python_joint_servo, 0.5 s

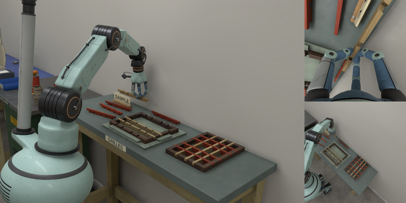R joints -26 43 65 -7 59 30, 577 276 80, 10 0 -99, 99 -2 10, 4, tips 0 -13 145, 6 7 143, -5 7 143. Torso joints 274. Base. Camera -508 -1046 633, 63 71 -32, 75 -66 3
arm.servo_j([-0.457, 0.757, 1.142, -0.120, 1.029, 0.531])
arm.gripper.move(0.004)
arm.move_thumb(0.000, -0.013, 0.145)
arm.move_index(0.006, 0.007, 0.143)
arm.move_middle(-0.005, 0.007, 0.143)
torso.move(0.274)
base.move(0.000, 0.000, 0.000)

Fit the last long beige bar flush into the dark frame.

arm.servo_j([-0.278, 0.531, 1.545, -0.062, 0.887, 0.340])
arm.gripper.move(0.026)
arm.move_thumb(0.000, 0.016, 0.125)
arm.move_index(-0.021, -0.012, 0.116)
arm.move_middle(0.023, -0.013, 0.115)
